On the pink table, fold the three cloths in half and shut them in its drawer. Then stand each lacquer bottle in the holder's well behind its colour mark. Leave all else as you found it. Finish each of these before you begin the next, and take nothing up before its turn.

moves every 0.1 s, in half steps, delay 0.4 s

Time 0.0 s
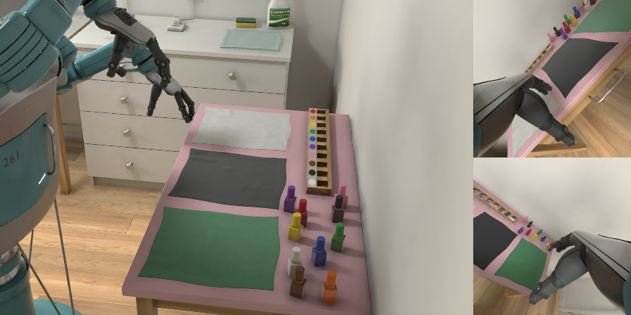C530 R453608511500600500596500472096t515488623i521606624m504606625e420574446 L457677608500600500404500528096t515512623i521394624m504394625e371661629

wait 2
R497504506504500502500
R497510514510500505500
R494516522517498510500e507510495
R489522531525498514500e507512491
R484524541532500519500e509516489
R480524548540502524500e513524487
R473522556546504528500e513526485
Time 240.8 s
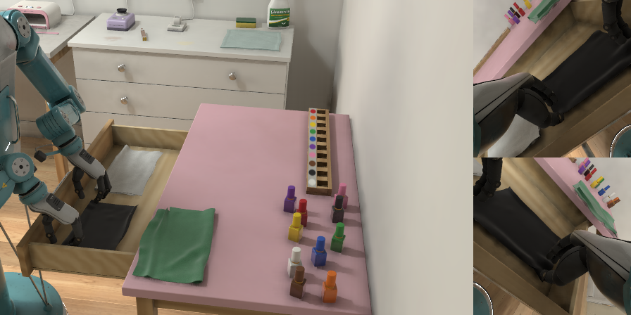C530 R401717515487599502598513487027t515526624i521567625m504568625e349685454 L407717562488599502402487513027t515474624i521433625m504432626e377684635

R533478495497500486500e514494499 L533478495497500486500
R512492499
hold
R500500500
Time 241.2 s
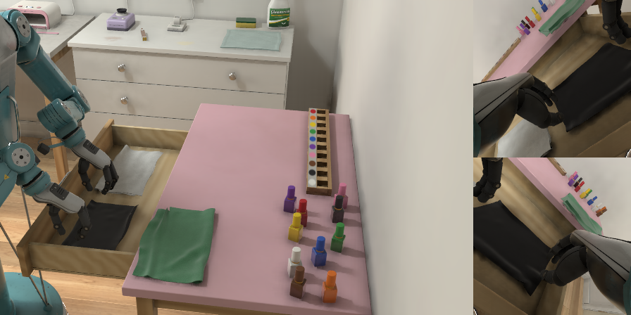C530 R408709514497600501599503487027t515526624i521567625m504568625e354684454 L414709561497600500401497513027t515474624i521433625m504432626e381683634

hold
hold
R509488495500500498500t500497500i500502500m500502500 L508488497500500498500t500503500i500497500m500498500
R517476489 L519476490
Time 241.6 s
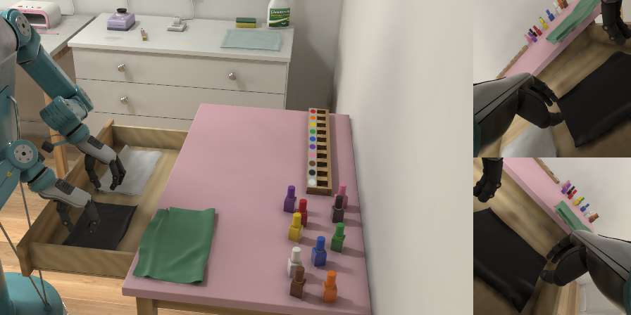C530 R413706513504600499599496487027t515526624i521567625m504568625e356683454 L419706561504600499401504513027t515474624i521433625m504432626e383682633

R524468484500500496500 L526466484500500496500t500502500
R528466482499500494500 L528466484501500494500
R532462481499500494500 L530462483499500494500e532490477
R534462479499500494500 L536462479499500494500
R538462475499500494500 L540462476499500494500
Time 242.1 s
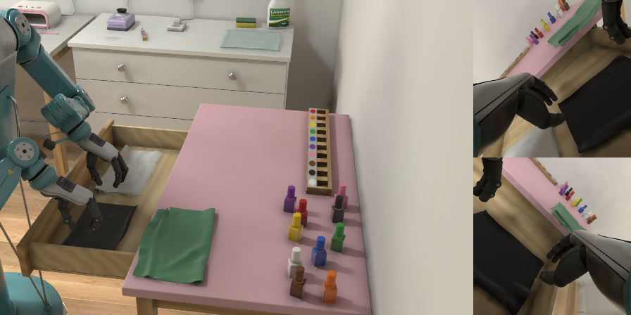C530 R415703512505600500599495487031t515524624i522569625m504570625e357682454 L421703559505600499401505513031t515476624i521430625m504430626e384682632

R543464474499500492500 L542464476499500494500
R547468472501500494500 L545468474499500494500
R549470470500500496500e524476480 L549470470501500494500
R553472467 L553472467
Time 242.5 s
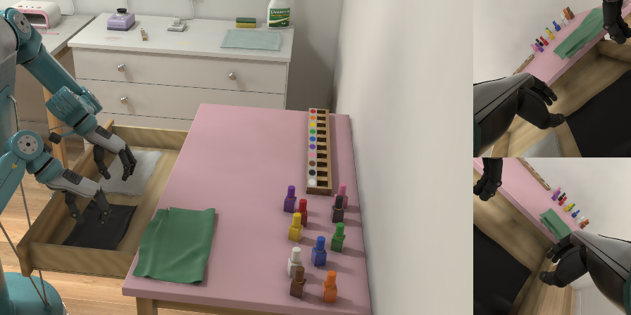C530 R422695508509600498599490487031t515523624i522569625m504570625e362680452 L428695555509600499401510513032t515476624i521430625m504430626e391680626

R556474463 L557472465
R558474461 L560474463498500500500
R560476459 L562476461e536472461
R562480459500500500500 L564480462500500502500e536470461
